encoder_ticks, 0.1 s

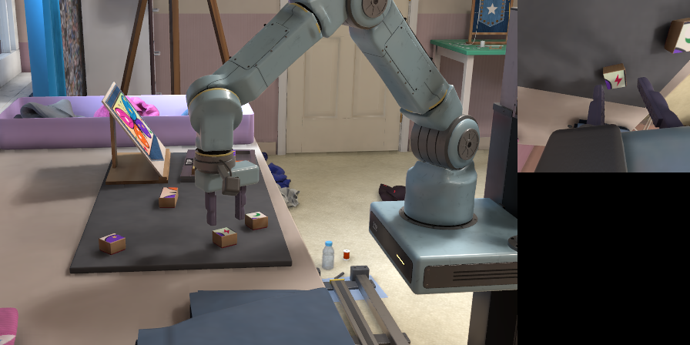R joints -30 38 -6 89 -12 62 71, 563 252 64, 0 0 -100, -90 -43 0, 44. Torso joints 375. Camera 625 1346 482, -12 -95 -30, -99 12 1
1702,2483,1983,3063,1906,2749,2858,44,375

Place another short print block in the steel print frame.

1700,2490,1984,3059,1907,2744,2858,44,375
